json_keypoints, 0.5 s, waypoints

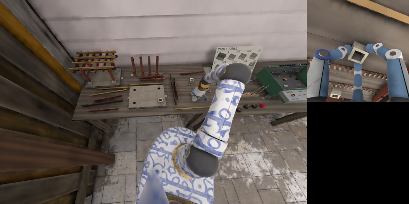R 576 -43 28, 1 0 -100, -14 99 -1, 37, tips 0 -23 147, 24 14 147, -25 15 147. Base. Camera 3 170 825, 47 14 -87, 29 -96 0
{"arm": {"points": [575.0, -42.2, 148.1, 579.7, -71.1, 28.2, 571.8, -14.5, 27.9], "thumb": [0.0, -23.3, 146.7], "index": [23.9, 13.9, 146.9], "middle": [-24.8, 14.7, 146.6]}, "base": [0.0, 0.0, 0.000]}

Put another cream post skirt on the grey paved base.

{"arm": {"points": [570.2, -31.0, 177.1, 573.9, -51.7, 57.2, 568.2, -11.3, 57.0], "thumb": [0.0, -21.5, 145.3], "index": [18.7, 11.5, 145.0], "middle": [-19.8, 11.8, 144.9]}}
